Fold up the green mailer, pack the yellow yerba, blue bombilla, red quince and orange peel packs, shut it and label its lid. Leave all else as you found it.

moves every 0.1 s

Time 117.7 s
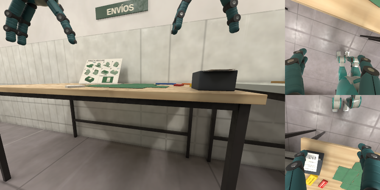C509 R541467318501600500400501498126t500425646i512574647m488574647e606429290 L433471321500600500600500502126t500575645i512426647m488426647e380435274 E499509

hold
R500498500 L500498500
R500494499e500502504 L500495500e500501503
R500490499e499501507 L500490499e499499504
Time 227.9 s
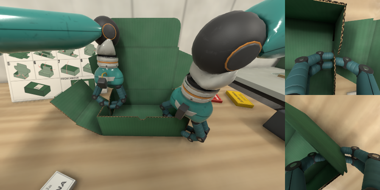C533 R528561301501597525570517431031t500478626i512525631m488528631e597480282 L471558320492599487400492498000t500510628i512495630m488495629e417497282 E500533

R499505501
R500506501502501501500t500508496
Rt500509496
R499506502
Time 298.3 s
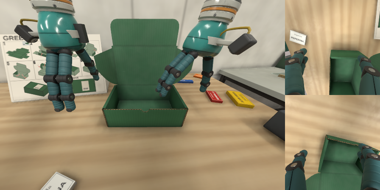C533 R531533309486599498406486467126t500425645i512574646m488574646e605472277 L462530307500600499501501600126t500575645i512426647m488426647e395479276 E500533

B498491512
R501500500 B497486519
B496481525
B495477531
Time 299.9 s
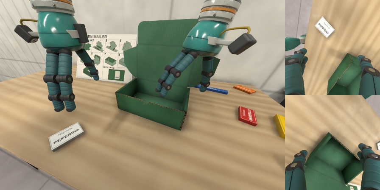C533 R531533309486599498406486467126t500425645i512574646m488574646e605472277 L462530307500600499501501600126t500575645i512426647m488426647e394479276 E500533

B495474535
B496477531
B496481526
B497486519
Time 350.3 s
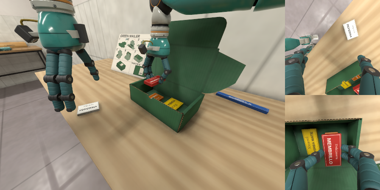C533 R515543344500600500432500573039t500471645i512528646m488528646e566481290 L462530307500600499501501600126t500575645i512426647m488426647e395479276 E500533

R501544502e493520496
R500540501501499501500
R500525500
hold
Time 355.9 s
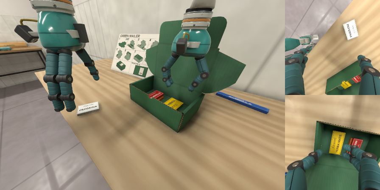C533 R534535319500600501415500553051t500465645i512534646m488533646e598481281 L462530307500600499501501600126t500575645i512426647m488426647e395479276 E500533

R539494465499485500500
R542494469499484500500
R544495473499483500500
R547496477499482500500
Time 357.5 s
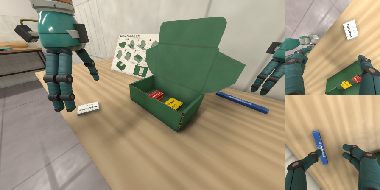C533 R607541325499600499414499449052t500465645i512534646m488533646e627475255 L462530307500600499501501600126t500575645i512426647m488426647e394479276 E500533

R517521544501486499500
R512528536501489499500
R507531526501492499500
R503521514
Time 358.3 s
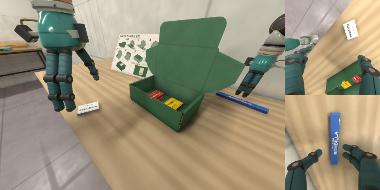C533 R613554342500600500425500434052t500465645i512534646m488533646e614484269 L462530307500600499501501600126t500575645i512426647m488426647e394479276 E500533

R506507482501506500500e518497483
R506505486
R502500495500501500500
hold
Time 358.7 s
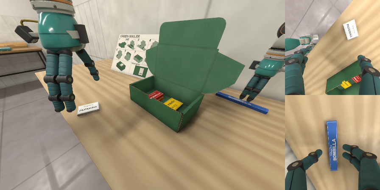C533 R615556337500600500421500438052t500465645i512534646m488533646e619483264 L462530307500600499501501600126t500575645i512426647m488426647e394479276 E500533

hold
hold
hold
R501500500
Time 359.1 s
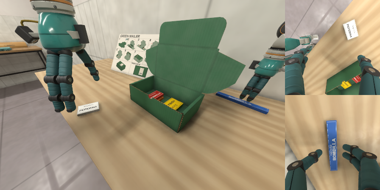C533 R615556337500600500421500438052t500465645i512534646m488533646e619483264 L462530307500600499501501600126t500575645i512426647m488426647e395479276 E500533

hold
hold
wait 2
R501501498
R502501497500501500500
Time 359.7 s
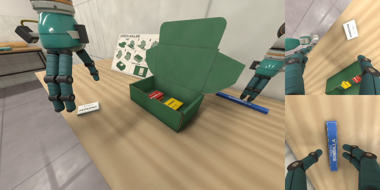C533 R616556336500600500421500438052t500465645i512534646m488533646e619483263 L462530307500600499501501600126t500575645i512426647m488426647e395479275 E500533

R502501497
R502502497
R502502496
R501503497
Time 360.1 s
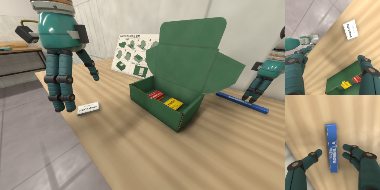C533 R617557335500600500421500439052t500465645i512534646m488533646e620483262 L462530307500600499501501600126t500575645i512426647m488426647e395479275 E500533

R500504499
R500505500
R500506500
R500506500
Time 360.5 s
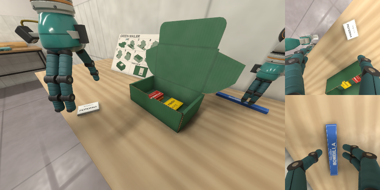C533 R617559335500600500421500439052t500465645i512534646m488533646e620484262 L462530307500600499501501600126t500575645i512426647m488426647e395479275 E500533

R500506500
R500505500
R500505500
R500506500
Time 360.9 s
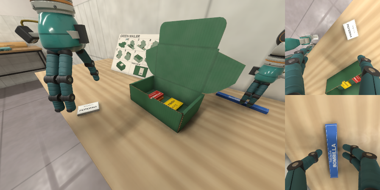C533 R617561335500600500421500439052t500465645i512534646m488533646e619485262 L462530307500600499501501600126t500575645i512426647m488426647e395479276 E500533

R500506500
R500506500
R500506500
R500506499
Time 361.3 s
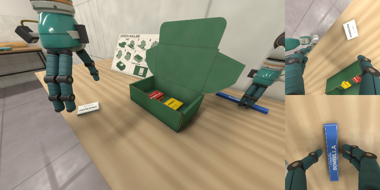C533 R616564335500600500421500439052t500465645i512534646m488533646e618487263 L462530307500600499501501600126t500575645i512426647m488426647e395479276 E500533

R500505500
R500505500
R500500500
hold
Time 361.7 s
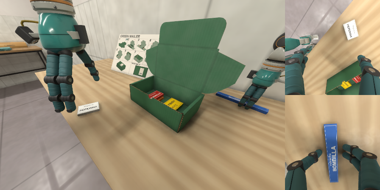C533 R616564334500600500421500439052t500464645i512534646m488533646e618487263 L462530307500600499501501600126t500575645i512426647m488426647e395479276 E500533

hold
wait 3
Ri500500501
R500499500
hold
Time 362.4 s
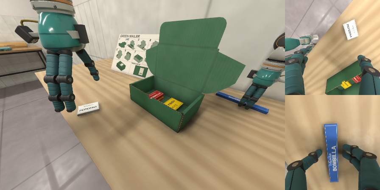C533 R616564334500600500421500439052t500465645i512534647m488533646e618487262 L462530307500600499501501600126t500575645i512426647m488426647e395479276 E500533

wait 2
Rt500505500i500494499m500495500
hold
Rt500505500i500494499
Rt500505500i500495500m500495500
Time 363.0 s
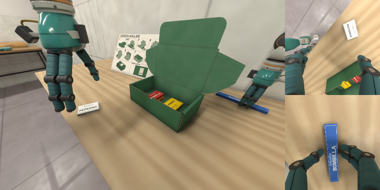C533 R616564335500600500421500439043t500469645i512529646m488529646e619487262 L462530307500600499501501600126t500575645i512426647m488426647e395479276 E500533

Rt500505500i500496500
Rt500505500i500496500m500496500
Rt500505500i500495500m500496500
Rt500505500m500496500
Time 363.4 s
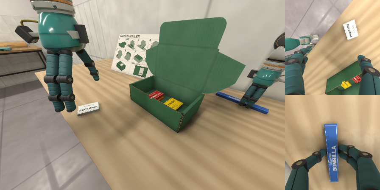C533 R617564335500600500421500439032t500475645i512524646m488525646e619487262 L462530307500600499501501600126t500575645i512426647m488426647e395479276 E500533

Rt500505500i500496500m500496500
Rt500505500i500496500m500496500
Rt500500501i500496500m500496500
Rt500501500i500499500m500500501
Rt500507498i500496499m500496499
Rt500514495i500492497m500492497
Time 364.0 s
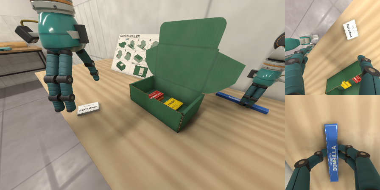C533 R617564335500600500421500439024t500479646i512521647m488521647e619487262 L462530307500600499501501600126t500575645i512426647m488426647e395479276 E500533

Rt500517493i500488496m500488496
hold
Rt500516494i500487496m500487496
hold
hold
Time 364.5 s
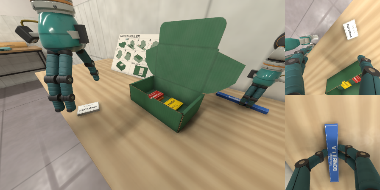C533 R617564335500600500421500439022t500481645i512520646m488520646e619487262 L462530307500600499501501600126t500575645i512426647m488426647e395479276 E500533

R500477500
R499457496
R492459480
R484475462
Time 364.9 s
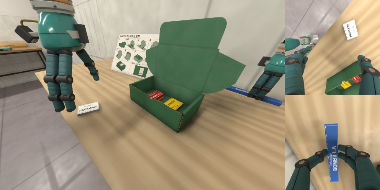C533 R614550329500600501421501439022t500481645i512520646m488520646e624480258 L462530307500600499501501600126t500575645i512426647m488426647e395479275 E500533

R481481455
R479480455499499500500
R476479456
R474479459499499501500e512475476
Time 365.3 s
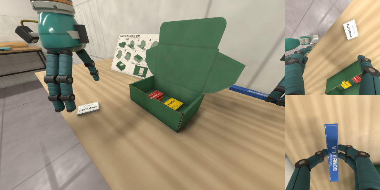C533 R606542312501600501421501438022t500481645i512520646m488520646e633471244 L462530307500600499501501600126t500575645i512426647m488426647e395479275 E500533

R471480461
R466479464499499501500
R462480470499498501500
R457481477
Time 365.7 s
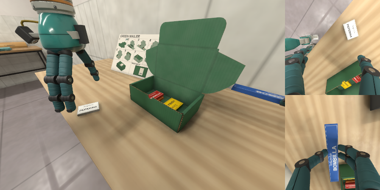C533 R589532295501600500423501437022t500481645i512520646m488520646e636464238 L462530307500600499501501600126t500575645i512426647m488426647e395479276 E500533

R453484486499499501500
R450487496499498500500
R449492507
R450495516500499501500
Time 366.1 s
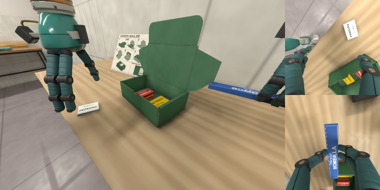C533 R567528295501600500424500435022t500481645i512520646m488520647e630469251 L462530307500600499501501600126t500575645i512426647m488426647e395479275 E500533

R453499523500499501500
R456502528500498501500
R458505532
R460507535
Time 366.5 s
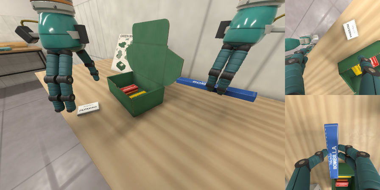C533 R548529308500600499425499434022t500481645i512520646m488520647e615477269 L462530307500600499501501600126t500575645i512426647m488426647e395479276 E500533

R462509536501499500500
R464510537
R465511538
R466512539501499501500
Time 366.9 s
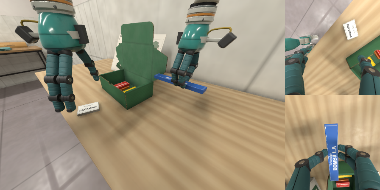C533 R533534324500600499426500433022t500481645i512520646m488520647e596480281 L462530307500600499501501600126t500575645i512426647m488426647e395479275 E500533

R468512540
R472512537501499500500
R483508523
R494503508
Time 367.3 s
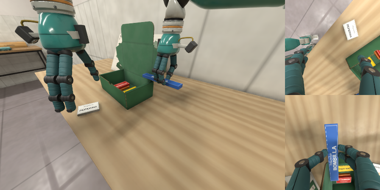C533 R523538337500600499426500432022t500481645i512520646m488520647e579482287 L462530307500600499501501600126t500575645i512426647m488426647e395479275 E500533

hold
hold
R494500504501493500500
R486500508501486500500
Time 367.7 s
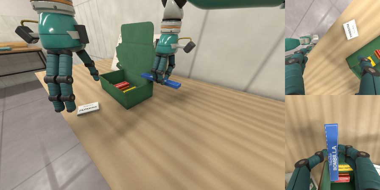C533 R521538338500600500432500427022t500481645i512520646m488520647e577482288 L462530307500600499501501600126t500575645i512426647m488426647e394479275 E500533

R482500509500484500500
R482500509500484500500
R482499509501484500500
R483500509501484500500
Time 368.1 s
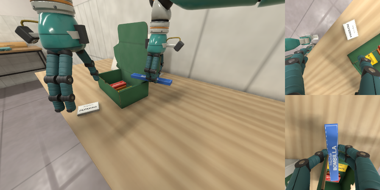C533 R513538342500600500451500413022t500481645i512520646m488520647e567480290 L462530307500600499501501600126t500575645i512426647m488426647e395479275 E500533

R483500509501483500500
R484500508500485500500
R490500505500491500500
hold
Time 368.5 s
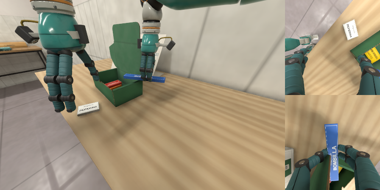C533 R508538345500600500468500405022t500481645i512520646m488520647e559479290 L462530307500600499501501600126t500575645i512426647m488426647e395479275 E500533

hold
hold
R500515500
R499530500500500501500e497512498
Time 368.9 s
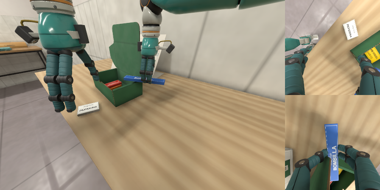C533 R508540345500600501467501405022t500481645i512520646m488520647e558480290 L462530307500600499501501600126t500575645i512426647m488426647e395479275 E500533

R499536500e495515497
R500542499e493519497
R499540498e493519498
R499502504499500499500e499500500
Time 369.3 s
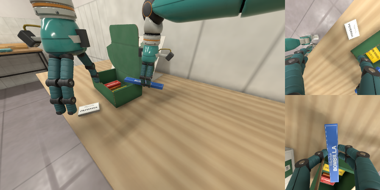C533 R508545348497600506466505406022t500481645i512520647m488520647e559483291 L462531307500600499501501600126t500575645i512426647m488426647e394480277 E500533

hold
hold
hold
hold
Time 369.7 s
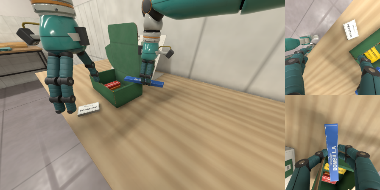C533 R508544347498600505465504406022t500480645i512520646m488520647e559482290 L462531307500600499501501600126t500575645i512426647m488426647e395479276 E500533

R500502499
hold
R500501499499499500500
hold
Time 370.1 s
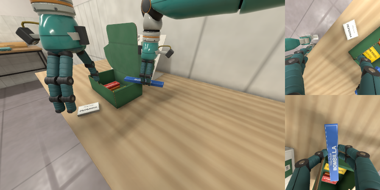C533 R508544347498600504466503406022t500480645i512520646m488520647e559481290 L462531307500600499501501600126t500575645i512426647m488426647e395479275 E500533

hold
hold
hold
hold
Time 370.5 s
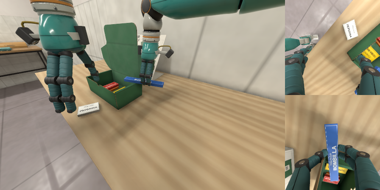C533 R508544347498600504466503406022t500480645i512520646m488520647e559481289 L462531307500600499501501600126t500575645i512426647m488426647e395479275 E500533

R501498499
R503494498
R508493493499500500500
R512494487498499499500
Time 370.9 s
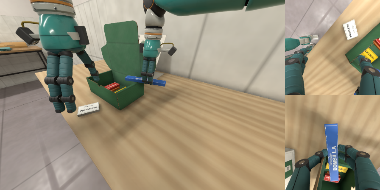C533 R510542345499600503466502406022t500480645i512520646m488520647e561481289 L462531307500600499501501600126t500575645i512426647m488426647e395479275 E500533

R517497483497499499500
R519497480496500499500
R521495472
R523493465
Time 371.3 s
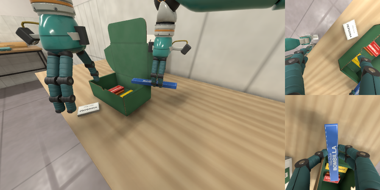C533 R517540336500600499466499406022t500480645i512520646m488520647e574481288 L462531307500600499501501600126t500575645i512426647m488426647e395479275 E500533

R528493462
R531494462e546497485
R534494462
R535494463
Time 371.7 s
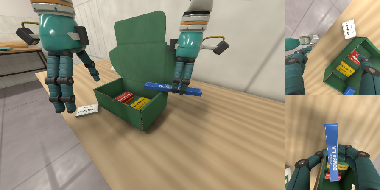C533 R532537317500600500466500406022t500480645i512520646m488520647e594481281 L462531307500600499501501600126t500575645i512426647m488426647e395479275 E500533

R536495463
R536495464
R536495464
R533495466
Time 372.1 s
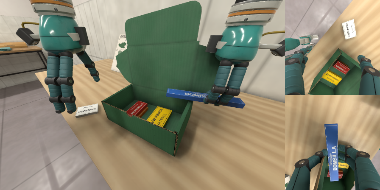C533 R548535301500600499466500406022t500480645i512520646m488520647e612479270 L462531307500600499501501600126t500575645i512426647m488426647e395479275 E500533

R521497479
R507499493
hold
hold
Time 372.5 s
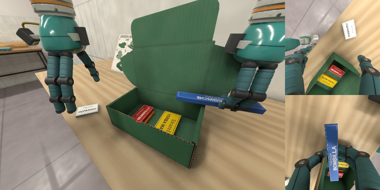C533 R552534298500600499466499406022t500480645i512520646m488520647e618477265 L462531307500600499501501600126t500575645i512426647m488426647e395479275 E500533

hold
hold
hold
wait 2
R501502499 L501487507500512500500t500491501i500508500m500508500
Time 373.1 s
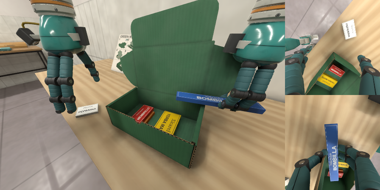C533 R552534298500600499466499406022t500480645i512520646m488520647e618477265 L462531307500600499501501600126t500575645i512426647m488426647e395479275 E500533

R502505497500501500500 L503473513500523500500t500487501i500512500m500512500
R503506496 L504468516500527500500t500488500
R503506496500501500500 L504470516500528500500t500492499i500509499m500510499
R503506497500501500500 L504469517500526500500t500494499i500510499m500510499
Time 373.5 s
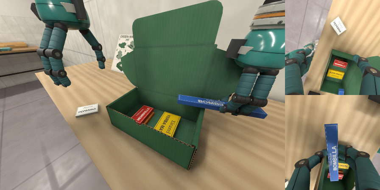C533 R553537296500600499465499406022t500480645i512520646m488520647e619478264 L463518313500600499539501592104t500561646i512439647m488440647e399472278 E500533

R503505497500501500500 L507470519500522500500t500495500i500510500m500511500e514477509
R503505497500501500500 L515472527500514499500t500494500i500511500m500512500e522473512
R503505497500502500500 L522474534t500493500i500512500m500512500e533478516
R503506497 L526478536t500492500i500511500m500512500e540485517
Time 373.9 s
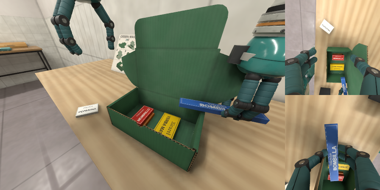C533 R554539295500600499463499407022t500480645i512520646m488520647e621479262 L469506325501600499558500582083t500554646i512453647m488454647e409462284 E500533

R503505497500501500500 L527483537t500492500i500512500m500512500e544488515
R503504497 L528490539t500492500i500512500m500512500
R503505497501501500500 L528500538t500492500i500512500m500512500
R503506496500502500500 L523516529t500491500i500505500m500505500
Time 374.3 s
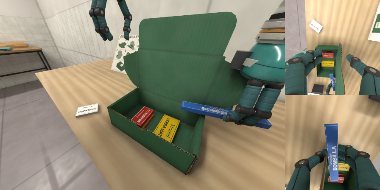C533 R555541294500600500462500408022t500480645i512520646m488520647e622479260 L481501341500600499558501582060t500544646i512467647m488468647e430458290 E500533

R503505497500502500500 L516526518t500490500i500505500m500505500
R502503498 L507520509t500488500i500504500
Lt500497499i500503499m500503499
Lt500487497i500513497m500512497
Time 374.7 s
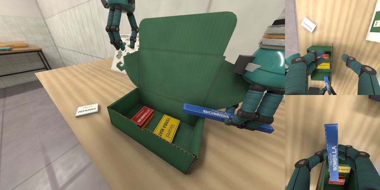C533 R556543293500600500460500408022t500480645i512520646m488520647e623480259 L486508346500600499557500582044t500533646i512472647m488473647e437461290 E500533

Lt500497500i500501500m500501500
L500502500t500490498i500506499m500506499
L500508500t500497501i500502501m500502501
L501514499500499500500t500497501m500503501
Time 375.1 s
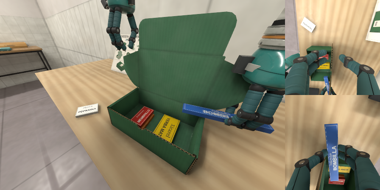C533 R556543293500600500460500408022t500480645i512520646m488520647e623480259 L486509346500600500557500582029t500524644i512478646m488479646e437462291 E500533

L501517498t500498501i500503501m500502501
L501517498501499501500t500496501
L501517499t500494499i500504499m500504499
L501516499500499500500t500485495i500511496m500512496
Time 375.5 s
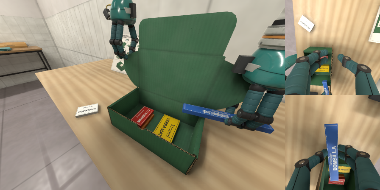C533 R556543293500600500460500408022t500480645i512520646m488520647e623480259 L486516345499600501556500583024t500522645i512481647m488481646e436466291 E500533

L501510499t500499500i500499500m500500501
Li500497501m500497501
Lm500494502
Lt500503501
